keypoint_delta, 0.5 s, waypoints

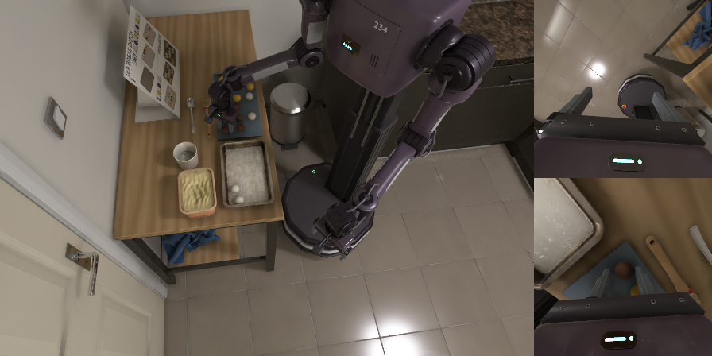R -166 1180 899, 1 100 0, -90 0 44, 44. L 205 1089 368, 1 100 0, -68 0 73, 110. Base. Camera 2014, 1 87 49, 100 -1 0

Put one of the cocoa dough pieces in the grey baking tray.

R500512501482499508517499491 L500500500500500500500500500 B500500500
